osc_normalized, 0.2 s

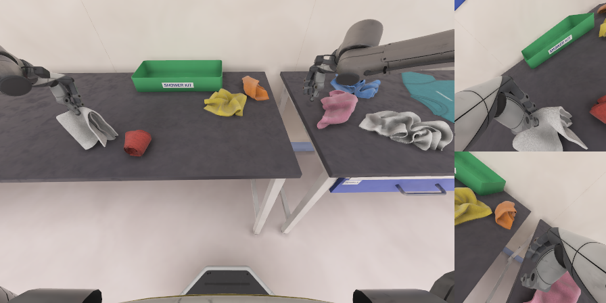R 729 -316 133, 0 0 -100, 100 1 0, 34, tips 14 26 134, 24 76 136, 7 76 135, -11 76 132. L 626 507 140, -1 -1 -100, -100 -8 2, 2, tips 16 -35 135, 26 -52 135, 6 -55 137, -11 -46 129. Base. Head 0 49. Camera 132 1 480, 66 0 -75, 0 -100 0

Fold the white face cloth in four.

[0.000, 0.000, 0.000, 0.000, 0.000, 0.000, 0.35, 0.000, 0.000, 0.000, 0.000, 0.000, 0.000, 0.000, 0.000, 0.000, 0.000, 0.000, 0.000, 0.098, 0.005, -0.105, 0.004, 0.099, -0.005, 1.00, 0.000, 0.000, 0.000, 0.000, 0.000, 0.000, 0.000, 0.000, 0.000, 0.000, 0.000, 0.000, 0.000, 0.000, 0.000, 0.000, 0.000]
